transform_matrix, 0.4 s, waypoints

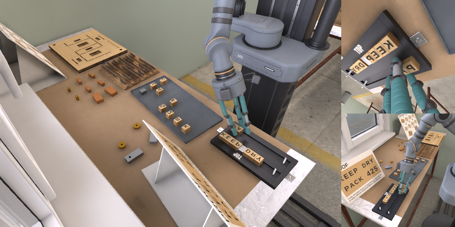R 381 163 837, 0 47 -88, 1 -88 -47, 38. Base. Camera 948 442 1474, -48 -55 -69, -74 68 -3
matrix: 1.000 0.014 -0.002 0.381 0.013 -0.883 0.469 0.163 0.004 -0.469 -0.883 0.837; gripper: 0.038
base: 0.000 0.000 0.000

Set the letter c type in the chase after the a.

matrix: 1.000 0.009 -0.004 0.380 0.010 -0.885 0.466 0.142 0.001 -0.466 -0.885 0.862; gripper: 0.039
